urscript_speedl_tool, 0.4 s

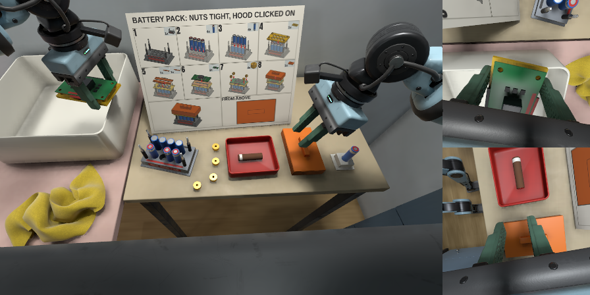R 183 378 273, -35 93 -5, -13 1 99, 32. L -277 337 367, 0 100 1, -21 1 -98, 69. Base. Head -3 58. Camera 1298, 0 84 54, 100 0 0

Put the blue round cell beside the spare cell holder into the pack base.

speedl(in_tool([-0.206, -0.029, -0.097, 0.00, 0.59, -0.09]), a=5) # right
rq_move(180) # right
speedl(in_tool([0.000, 0.000, 0.000, 0.00, 0.00, 0.00]), a=5) # left
rq_move(114) # left
set_base([0.000, 0.000, 0.000])
set_head([0.00, 0.00])
